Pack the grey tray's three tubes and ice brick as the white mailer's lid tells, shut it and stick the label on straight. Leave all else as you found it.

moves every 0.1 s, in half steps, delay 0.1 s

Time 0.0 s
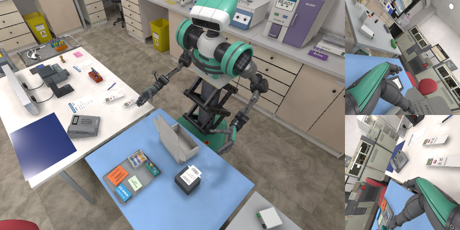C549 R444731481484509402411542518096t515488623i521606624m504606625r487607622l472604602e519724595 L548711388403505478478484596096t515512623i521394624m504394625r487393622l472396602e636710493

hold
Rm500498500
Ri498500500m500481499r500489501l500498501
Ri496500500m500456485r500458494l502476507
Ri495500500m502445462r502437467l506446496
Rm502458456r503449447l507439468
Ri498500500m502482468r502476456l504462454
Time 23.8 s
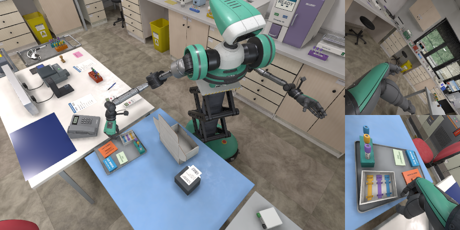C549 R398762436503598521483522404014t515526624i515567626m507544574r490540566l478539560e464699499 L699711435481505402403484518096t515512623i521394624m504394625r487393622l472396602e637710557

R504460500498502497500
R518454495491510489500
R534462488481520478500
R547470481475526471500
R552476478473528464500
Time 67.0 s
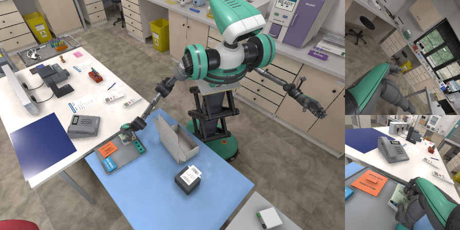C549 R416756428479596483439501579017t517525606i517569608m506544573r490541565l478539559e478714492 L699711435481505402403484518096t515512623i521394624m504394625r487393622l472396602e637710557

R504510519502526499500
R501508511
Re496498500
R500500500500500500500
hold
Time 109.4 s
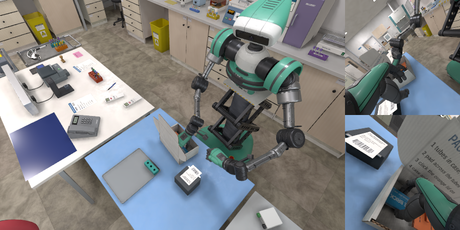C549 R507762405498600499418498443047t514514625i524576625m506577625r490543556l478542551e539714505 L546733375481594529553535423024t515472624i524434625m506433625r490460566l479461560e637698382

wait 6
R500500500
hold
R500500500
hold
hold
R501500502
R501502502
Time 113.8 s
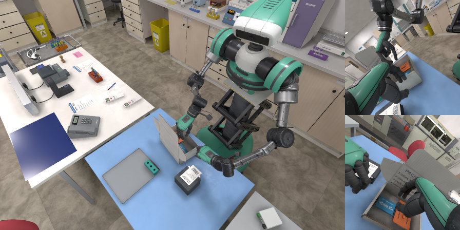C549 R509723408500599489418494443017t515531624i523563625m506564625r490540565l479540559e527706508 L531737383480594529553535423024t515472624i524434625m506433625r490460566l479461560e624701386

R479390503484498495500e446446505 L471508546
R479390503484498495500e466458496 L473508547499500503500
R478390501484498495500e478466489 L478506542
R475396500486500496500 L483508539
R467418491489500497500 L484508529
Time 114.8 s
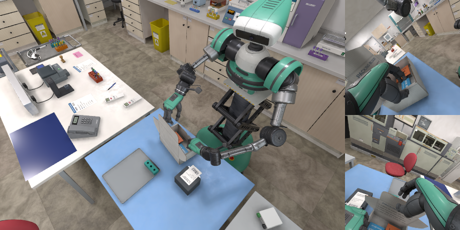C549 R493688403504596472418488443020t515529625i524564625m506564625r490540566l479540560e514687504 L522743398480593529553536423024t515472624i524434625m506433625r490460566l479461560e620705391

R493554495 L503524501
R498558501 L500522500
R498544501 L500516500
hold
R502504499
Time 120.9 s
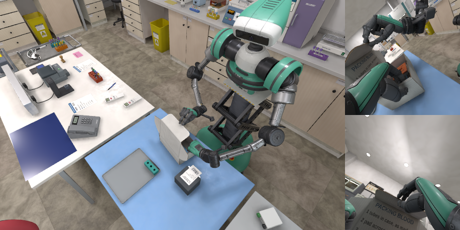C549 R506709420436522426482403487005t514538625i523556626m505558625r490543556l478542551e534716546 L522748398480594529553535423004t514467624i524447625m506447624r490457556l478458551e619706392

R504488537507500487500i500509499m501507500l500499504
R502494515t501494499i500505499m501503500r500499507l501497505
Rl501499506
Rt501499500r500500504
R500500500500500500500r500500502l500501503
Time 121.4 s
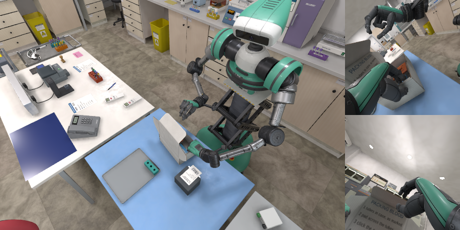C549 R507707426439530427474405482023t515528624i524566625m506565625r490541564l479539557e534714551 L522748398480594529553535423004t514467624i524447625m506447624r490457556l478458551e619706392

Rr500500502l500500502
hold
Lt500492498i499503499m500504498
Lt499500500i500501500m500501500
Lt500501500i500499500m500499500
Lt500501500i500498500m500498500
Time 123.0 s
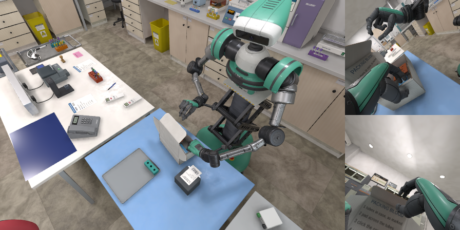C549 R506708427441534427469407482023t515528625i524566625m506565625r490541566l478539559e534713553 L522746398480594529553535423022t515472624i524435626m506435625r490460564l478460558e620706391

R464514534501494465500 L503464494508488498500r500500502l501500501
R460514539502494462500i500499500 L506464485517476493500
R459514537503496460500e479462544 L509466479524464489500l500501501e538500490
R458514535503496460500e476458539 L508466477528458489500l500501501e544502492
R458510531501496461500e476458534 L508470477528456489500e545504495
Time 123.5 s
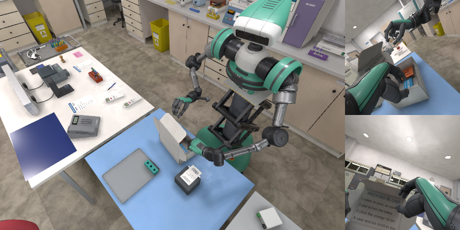C549 R497712436457551425443421479023t515528625i524565625m506565625r490541566l478539559e530705563 L523737395479591536568540439022t515472624i524435626m506435625r490460566l479461559e627705389

R457508526501496465500e478460531 L504472479526460490500e540504498
R462504521501496469500e479462523 L503474480525462491500
R464504518501496472500e480464518 L502476478522464490500
R463502516501496472500 L502478478524464489500
R456500515502496467500 L500474475526460490500
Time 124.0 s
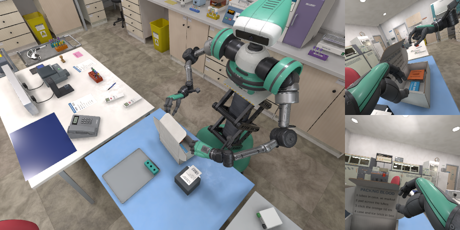C549 R488714441476560424424440476022t515528625i524565625m506565625r490541566l478539559e525696569 L524730390472584547587543475022t515472624i524435626m506435625r490460566l479461560e636706389

R448500518503496464500 L501474472528456489500
R443500518504494461500 L501472469530454488500
R444500515503494460500 L499474469530454488500
R443498513501494461500 L499474469530456488500
R448500509500496463500 L498474467530456488500
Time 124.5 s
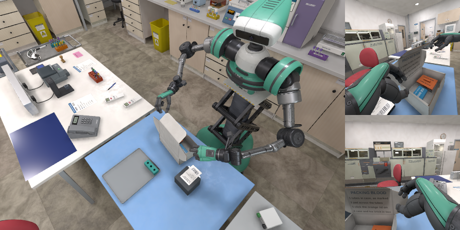C549 R476714445500566425410467471022t515528625i524565625m506565625r490541566l478539559e517683571 L523723383461574554592535519022t515472624i524435626m506435625r490460566l479461560e644704388

R456502506500496468500 L495474466530456488500
R463508500502496471500 L489476465528454489500
R461514496502496471500 L485480465530454488500
R465518487502496474500 L474482466530456488500
R474522478501498477500 L461486467530456488500
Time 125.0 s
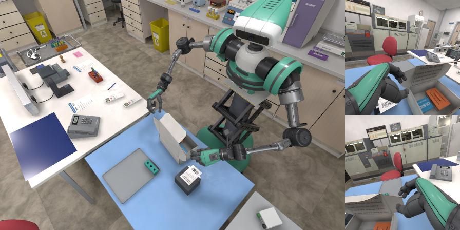C549 R466716445520564426406492467022t515528625i524565625m506565625r490541566l478539560e511676566 L521718374447565554579515559022t515472624i524435626m506435625r490460566l479461560e646701385

R489524472501498486500 L453496478524464489500
R501524472501500493500 L455512498515476494500
R509522475 L462524514507488496500
R510520476 L469528522
R508514482e496508484 L478520519
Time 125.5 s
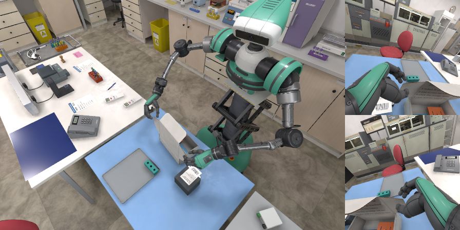C549 R465722438527562426406501467022t515528625i524565625m506565625r490541566l478539560e509679559 L510719372439561551564500576022t515472624i524435626m506435625r490460566l479461560e637705388

L489510509
hold
hold
hold
L501500502
Rt500504500i500498500m500497500 Lt500497500i500504500m501502500
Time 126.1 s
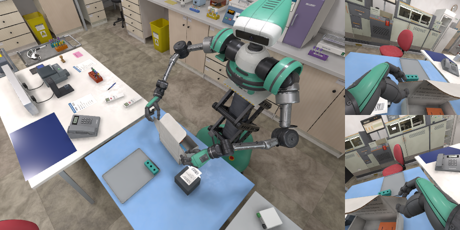C549 R465723437526562426406500467022t515528625i524565625m506565625r490541566l478539559e509679558 L508721374439561551564501577022t515472624i524435626m506435625r490460566l479461560e635706389

Rt500506500i500496500m500495500 Lt500495500i500506500m501504501
Rt500506500i500496500m500495500 Li500506500
Rt500506500i500496500m500495500 Lt500496500i500506500m500505500
Rt500506500i500496500m500495500 Lt500496500i500506500m500506500
Rt500506500i500495500m500495500 Lt500496500i500506500m500506500
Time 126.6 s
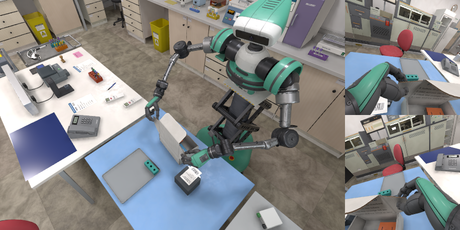C549 R465723437526562426406500467008t515536625i524559625m506558625r490541566l478539559e509679558 L508721374439561551564501576008t515466624i524444626m507441626r490460566l479461560e635706389

Rt500506500i500495500m500495500 Lt500496500i500506500m500506500
Rt500503500i500495500m500495500 Lt500496500m500506499
Rt500500499i500495500m500500499 Lt500496500i500503499m500503499
Rt500504499i500499500m500498499 Lt500498499i500504499
Rt500509497i499499499m500496498r500500499l501500499 Lt500494497i499505498m499503498r500500499l500500499
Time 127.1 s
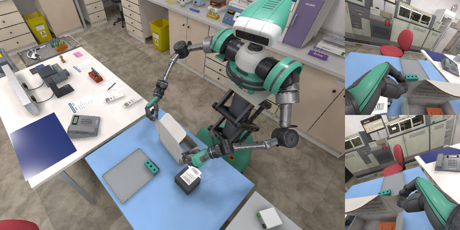C549 R465723437526562426406500467001t515538625i524553626m506556626r490541566l478539560e509679558 L508721374439561551564501576000t515463625i524449626m507446626r490460566l479461560e635706389

Rt501513496i499498498m500494498r500500497l501500497 Lt501490496i498507497m499505497r500500497l501500497
Rt501514495i499496498m499493497 Lt501488496m499506497
R500500500m499492496r500500497 Li498506498r500500497l501499497
Rr500500497l501500498 Lr500500497l501500497
Rl501501498 Lr500500497l500500498
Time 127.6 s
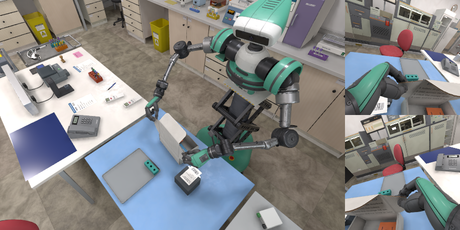C549 R465724437526562426406500467000t515541624i523553625m506555626r490540562l479539556e509679558 L508721374439561551564501576000t515461624i524450626m506447625r490460562l479460556e635706389

Rr500500497l500501498 Lr500500497l500500498
Rl500500498
Rr500501497l500500498 Lr500499497l500499498
hold
Rr500501497l500501498 L502500499
Lr499499498l500499499
hold
Rr500501499l500501499
Lr500498499l500499499
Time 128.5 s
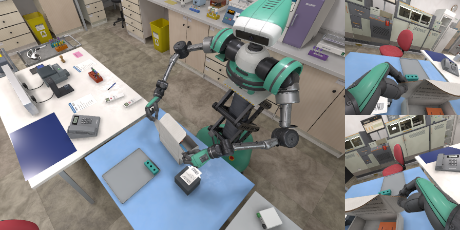C549 R465724437526562426406500467000t515541624i523553625m507555626r490542556l478542551e509679558 L508722374439561551564501576000t515462624i524450626m506447625r490458556l478459551e635706389

hold
R505500502500504500500 L505500502500494500500
R512500505500514500500 L508502507500486500500e515508510
R522502506499524498500 L515502515501476502500
R527502508497532499500 L520504523503468501500
R533500507497538499500 L520504528503464501500
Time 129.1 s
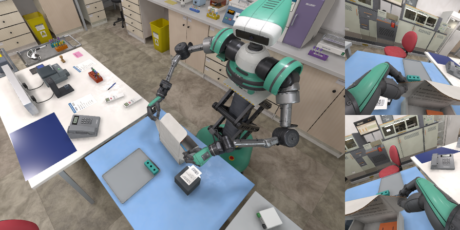C549 R468724438516562423402501480000t515541624i523553625m507556626r490542556l478542551e512685560 L510722376432560542553500585000t515461624i524450626m506446625r490457556l478458551e639710393

R534500504496540500500t502511496m499491496r499501500 L516502532502462503500
R536500498496540500500 L512502534502460503500
R539498492496538500500 L508500539502460503500e487548579
R541498487496538500500 L503500542502462503500
R539498483496536500500e517546456 L499500539502464503500t503491497i498508497
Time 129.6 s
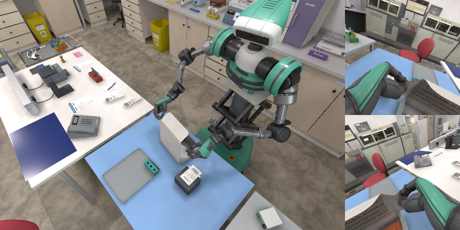C549 R475724439488560421401500514000t514542624i524554625m506555626r490543556l478542551e519697558 L514722382421559517521500598000t515461624i524448626m506447625r490457556l478458551e638721411

R536498482496534500500e514542451 L495500537502468503500
R530498481496530500500 L494500535501470502500m500503499e469520559
R531500478496530500500t502511497i499493498m500494497 L491502537501468502500e468512541
R532500475496534500500 L488502541499466503500e464504529
R533500473498534501500 L487502539500468504500e461500520
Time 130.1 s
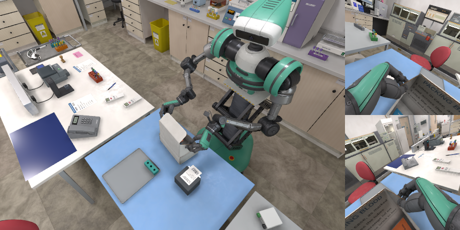C549 R481724436466557426409500542000t516541625i524556626m506553625r490543556l478542551e523707545 L513723388418557494492500600000t517462624i526447627m506449624r490457556l478458551e631726423

R529502475498530501500i498494497m499495498 L487502535499472503500t499489496i496511496m500501500e464498509
R521500479498518501500 L490502526501482502500e470496500
R513500486 L491500517500492500500e483498498
R507500492500500500500
Lt497490496i496513495m500501500
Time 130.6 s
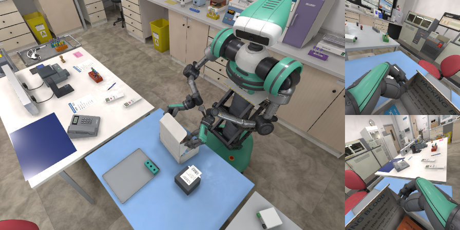C549 R484724433453556432417499556000t517541625i524558626m506554625r490543556l478542551e526711535 L512723392419556480476500597000t518462624i525445627m506448625r490457556l478458551e625726424

Rt499510496i499491497
hold
hold
R516508505496496500500 L506510519500506504500e517500490
R527516515494494501500 L518520529499506507500e536502491
R534526520493492504500 L526528534500508509500e548504496
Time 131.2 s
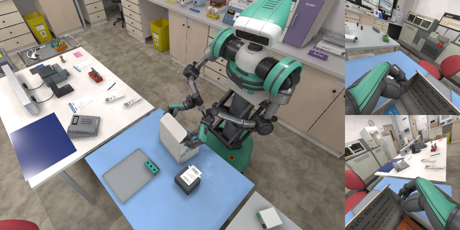C549 R485725435453555431417500556000t517541625i524557626m506554625r490543556l478542551e527712538 L513724393418554481477500597001t516462624i524445627m507448625r490457556l478458551e629726423

R534532520491490505500 L526534531500510509500
R533538518490490506500 L525540528500510509500
R530542517491488505500 L524544523500512512500
R525544516490488503500 L522546520500512512500
R522548515490488503500 L520550516500512509500
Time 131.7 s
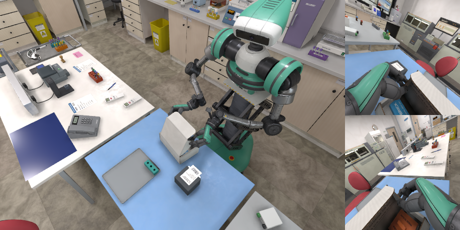C549 R492733440454547425414499551000t516540625i525557625m506554626r490543556l478542551e531713548 L520731398412545484482500598002t515463624i524445627m507447626r490457556l478458551e642726424

R515548515492488502500 L516550512499512507500
R511544512495490503500e525506528 L512546509501512506500e533492489
R507530508e521508518 L506532506e519494489
R505516502499496498500 L501518506e508496493
hold
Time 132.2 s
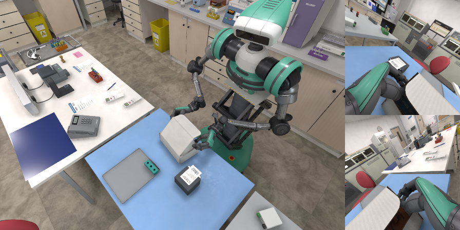C549 R495741443457541419412499547001t515539625i524556625m506554626r490543556l478542551e535714554 L524739399409539489488499599002t514463624i524446627m507447626r490457556l478458551e649725423

hold
Lt502488496i497513495m500502499
R501502497t501506498i499496499m500497499
Rt500499500i500499500m500499500 Lt503487496i497514495
Ri500501500m500501500 Li496514495
Rt500499500i500502500m500502500 Lm499502499
Rt500499500i500502500m500503500
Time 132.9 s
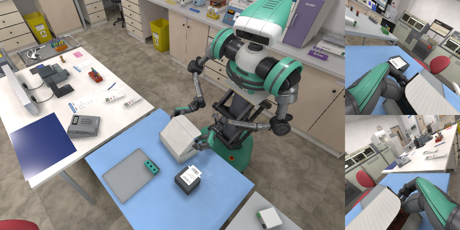C549 R495741444458541419411500546004t515537625i525557626m506555626r490543556l478542551e535714554 L524740399409539489488499599002t515464624i526446627m507447626r490457556l478458551e649725423

Rt500497500i500503500m500503500
Rt500491500i500508500m500508500r500498503l500499503
Rt500487499i501515499m500512499r501497504
Rt500484500i499520499m500516500r500498506l501498506
Rt500483500i499518500m500517500r500499505l500499503
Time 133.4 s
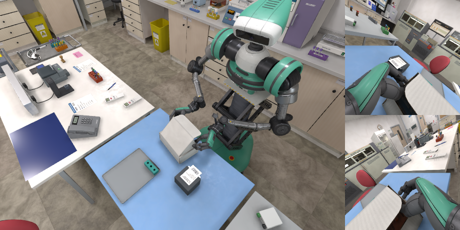C549 R495742443459541419411500546031t515525625i525573625m506569625r490540560l478540554e535714554 L524740399409539489488499599001t515464624i524446627m506448625r490457556l478458551e649725423

Rt500486500m500514500l500500503
Ri499503500r500500502l500500502
Rr500500502
Ri500499500r500500502
Rr500500502l501500501
hold
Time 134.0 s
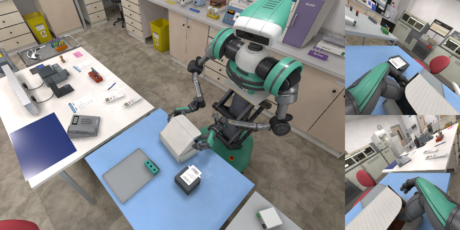C549 R495742443459541419411500546057t515511625i524583625m506583625r490540566l479540559e535714554 L524740400409539489488499599001t515464624i524447627m506448625r490457556l478458551e649725423

hold
Rl500499501
R508500507
R526498518e527510519
R538496531e535510531
R542494538498502501500e529502536
R527492544
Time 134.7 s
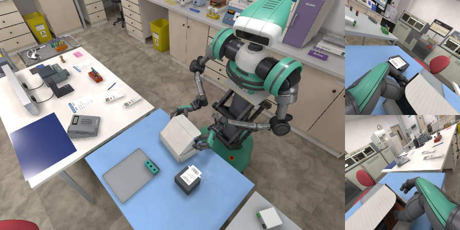C549 R501741449458541419411500546057t515511625i524583625m506583625r490540566l478539560e540715559 L524740400409539489488499599001t515464624i524447627m506448625r490457556l478458551e649725423

R506494552 Lt503486496
R487488551504496500500e503470555
R477476540515486498500e490460556
R474462524527476499500
R474456510535468497500
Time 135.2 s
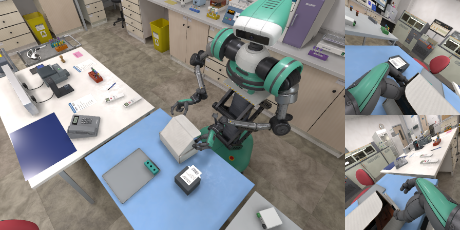C549 R499737459465549420408497538057t515511625i524583625m506583625r490540566l478539560e538706571 L524740400409539489488499599001t515464625i525446627m506448625r490457556l478458551e649725423

R477456499535468497500
R481462495530472497500
R484464488530472497500
R485460481535470497500
R486456471540466498500
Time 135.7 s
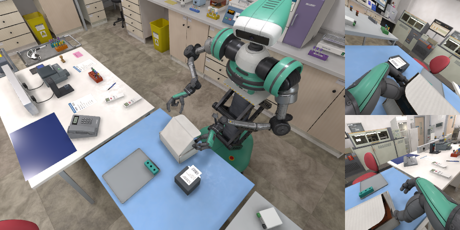C549 R495727458486571431401492511057t515511625i524583625m506583625r490540566l478539560e526694573 L524740400409539489488499599001t515464625i525446627m506448625r490457556l478458551e649725423

R492456461542464497500
R498460451544464496500
R505464440543464494500e448498415
R514470430543462494500
R523474423542462497500
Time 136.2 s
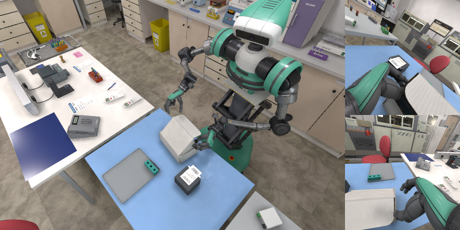C549 R496719446507591459402497478057t515511625i524583625m506583625r490540566l478539560e514692555 L524740400409539489488499599001t515464625i525446627m506448625r490457556l478458551e649725423

R534480417542464497500
R542488415542464497500e471484363
R548496414542464497500e480468365
R552502416542464497500e491464365
R547516428536470498500e506474387
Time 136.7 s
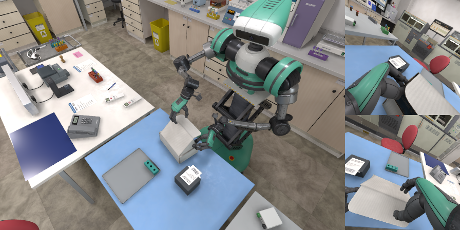C549 R507716426516599498414513450057t515511625i524583625m506583625r490540566l478539560e508687522 L524740400409540489488499599001t515464625i524446627m506448625r490457556l478458551e649725423

R533536452524480498500
R517546477512490500500
R505542493
R500528500500500500500
R498514501
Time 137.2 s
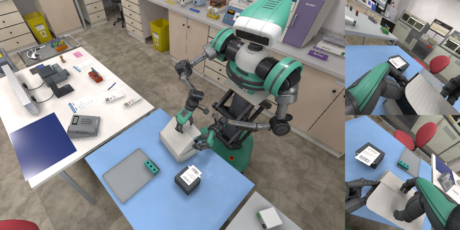C549 R512725420516598512420520444057t515511625i524583625m506583625r490540566l478539560e511688512 L524740400409540489488499599001t515464625i524447627m506448625r490457556l478458551e649725423

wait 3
R501502502 Lt502493498i498507498m501500500
Rm501500501 L498500501t501500500i500501500m500501500
Lt500501500i500499500m500499500
Lt500502500i500498500m500498500
Lt500502500i500494501m500497500
Rm500499500 Lt500502500i500495501m500496500
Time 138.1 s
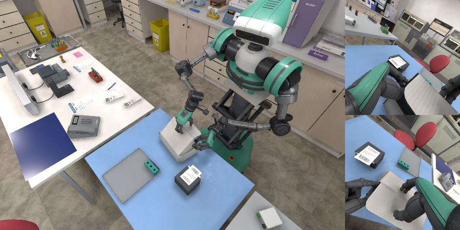C549 R512725420516598512420519444058t515511625i524583625m507584626r490540566l478539560e511688512 L524740400409540490489499599005t515467625i524446627m506447625r490457556l478458551e649725422

Lt500507500i501487500m500491500r500502504l501502502
Lt500508499i500483498m500489500r500501504l500501503
Lt500505499i499491496m500491500r500502507l501502506
Lt500501499i499496498l500500504
Rm500498499 Lt500499500i500501500r500500503l500500502
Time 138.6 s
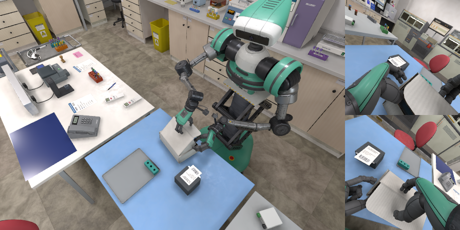C549 R512725420516598512420520444057t515511625i524583625m507583626r490540566l478539560e511688512 L523740400409540490489499599025t515474624i523432624m506435625r490459561l479460555e649725422

Lr500500502l500500502
Lr500500502
Li500501500
L507498505r500500502l500500501
Rm499498500 L522498515
L536500523
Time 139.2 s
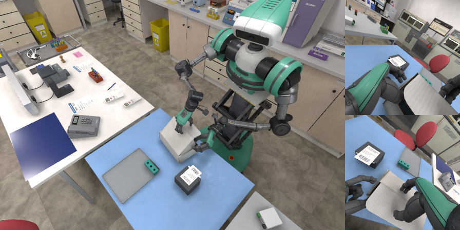C549 R512726420516598512420520444057t515511625i524583625m507583625r490540566l478539560e511688512 L524740401409540490489499599024t515473624i524434625m506434625r490459566l478460558e650725423

L544500526l501501501
L547498515498500501500
L548496496r500501500e545482486
L546494479
L540492473
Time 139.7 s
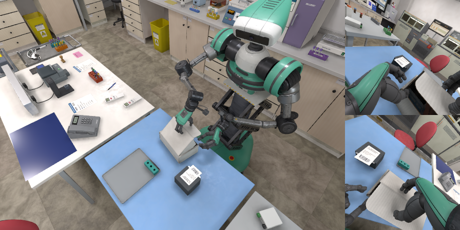C549 R512725420516598512420520444057t515511625i524583625m506583625r490540566l478539560e511688512 L535740403409540490489500599024t515473624i524434625m506434625r490460566l479461560e661721422

L529496479
Rm501498501 L515498489
hold
hold
hold
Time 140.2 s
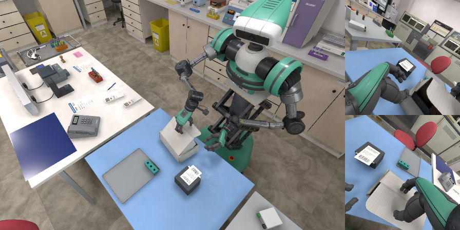C549 R512725420516598512420519444057t515511625i524583625m506582626r490540566l478539560e511688512 L540739400409540490489500599024t515473624i524434625m506434625r490460566l479461560e665719420

Rm500499500
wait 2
L482498485500510496500
L464496468500522491500
Rm500499499 L450492452500530488500e473476419
L444492449502534487500e467466408
L430488440500540484500e452452394
